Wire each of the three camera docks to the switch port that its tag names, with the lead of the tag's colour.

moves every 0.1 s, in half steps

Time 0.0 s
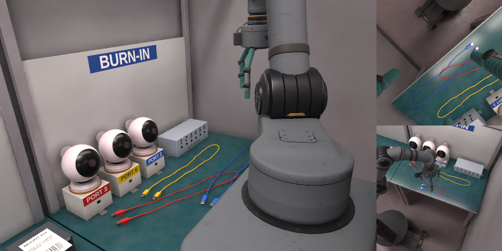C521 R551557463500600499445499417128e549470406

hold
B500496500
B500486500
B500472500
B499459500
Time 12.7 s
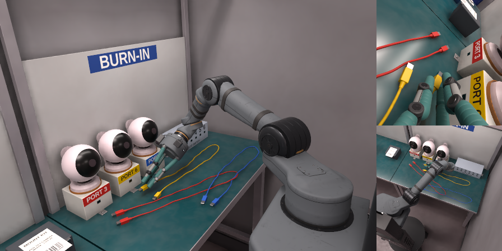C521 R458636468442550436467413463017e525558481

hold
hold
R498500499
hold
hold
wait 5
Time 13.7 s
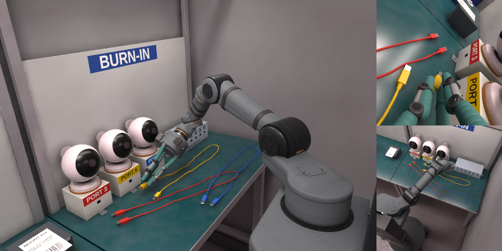C521 R457635468442550435467413463017e525557481

R513496502500504500500
R528492507500508500500
R549484513500516500500
R566480519500522500500
R580476528498526499500
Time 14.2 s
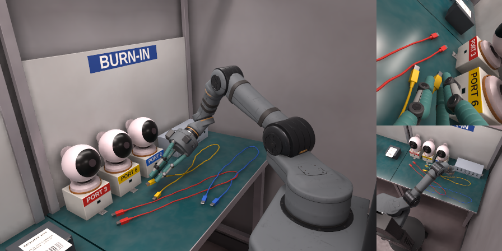C521 R467632471435550443463413467017e534549481

R587478540498528499500
R584484556498530499500
R578488569497532501500
R569494582497532501500
R565498591498532499500
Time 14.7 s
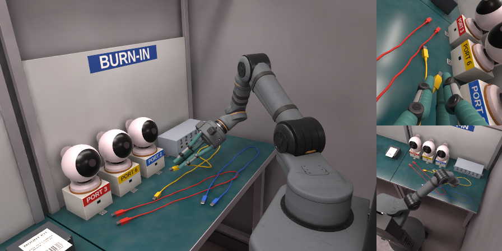C521 R488628487421549463455413480017e556542484

R560500596498532499500
R560500596500534500500
R562500597500534500500e564508504
R562500597498534499500
R562498597500534500500
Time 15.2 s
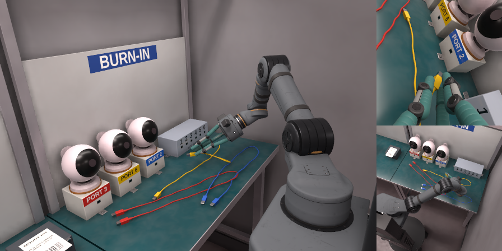C521 R505628513414549487451413496017e573544486

R562500597501534498500
R560500596500534500500
R562500597500534500500
R564500598500534500500
R562500597498534499500
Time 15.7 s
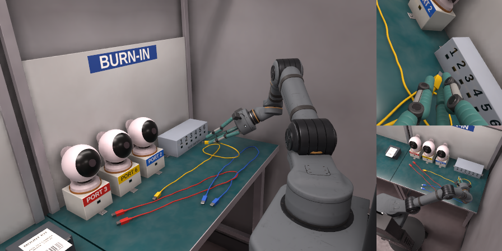C521 R521628539414549514452413511017e584548488

R554502595498534499500
R541506591500534500500
R521514590501534498500
R507518586501534498500
R493520574500530500500
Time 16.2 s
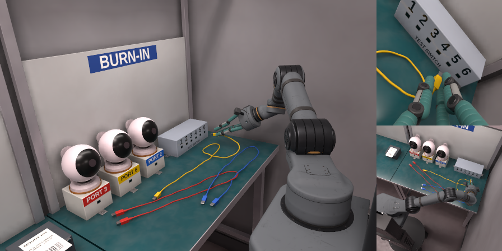C521 R531630563422550538458413526017e585554491

R486520562500526500500
R487514545501520498500
R491508529501514498500
R494504513
hold
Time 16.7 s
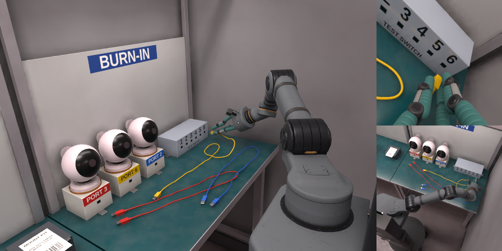C521 R529633574429550550462414533017e580557492

hold
hold
hold
hold
R498500499
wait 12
R494502504
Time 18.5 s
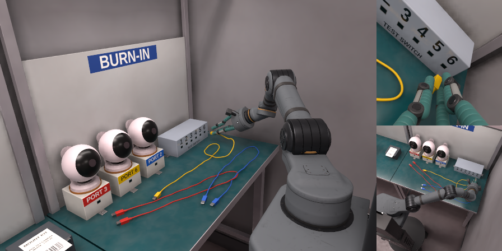C521 R528633574429550550462414533017e579557492

R488504507
R480504513
R479502516501500498500
R480500515
R484500510
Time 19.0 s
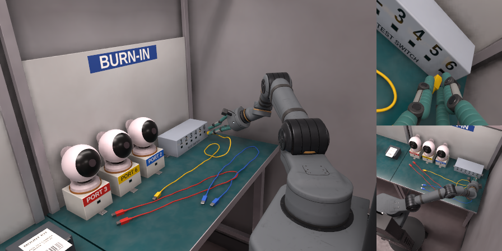C521 R524634577429551549461414533017e576560493

R487500509
R492500507
hold
R496500503
hold
